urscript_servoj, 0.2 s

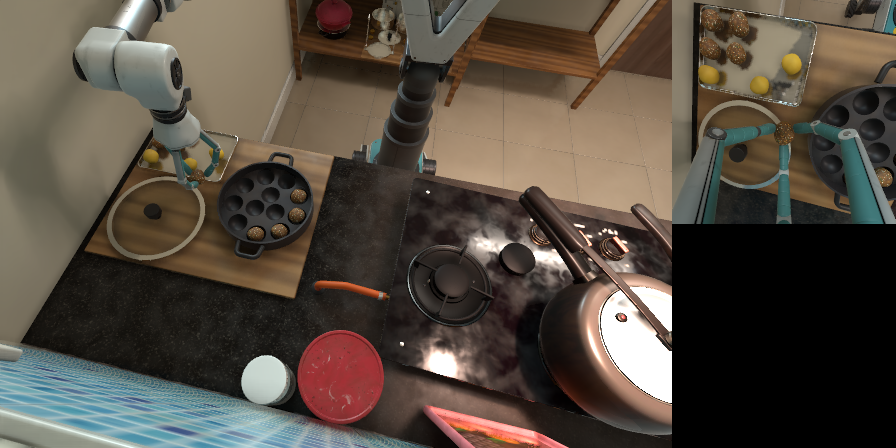R joints 89 79 -78 88 -98 98 122, 493 -523 96, -1 -11 -99, 40 91 -10, 28, tips 0 -21 199, 18 11 199, -16 9 199. Torso joints 293. Base. Camera 909 -160 759, -46 -4 -89, -13 99 2
servoj([1.5481, 1.3786, -1.3527, 1.5383, -1.7063, 1.7088, 2.1290])
rq_move(215)
set_thumb([0.000, -0.021, 0.199])
set_index([0.018, 0.011, 0.199])
set_middle([-0.016, 0.009, 0.199])
set_torso([0.293])
set_base([0.000, 0.000, 0.0000])

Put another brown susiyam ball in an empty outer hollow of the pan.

servoj([1.5687, 1.2483, -1.3780, 1.4843, -1.6548, 1.6927, 2.1208])
rq_move(237)
set_thumb([0.000, -0.017, 0.198])
set_index([0.013, 0.007, 0.198])
set_middle([-0.011, 0.006, 0.197])
